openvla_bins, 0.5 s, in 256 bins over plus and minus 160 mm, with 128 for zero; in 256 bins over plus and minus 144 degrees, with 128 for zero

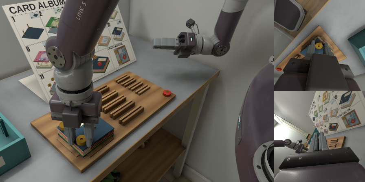R 67 -164 749, -99 0 -11, -11 14 98, 8. L -130 109 506, -7 81 58, -100 -9 0, 31. Base. Camera 450, 7 -81 -59

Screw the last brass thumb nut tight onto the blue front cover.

128 128 128 128 128 128 24 128 128 128 129 119 121 3 128 128 128
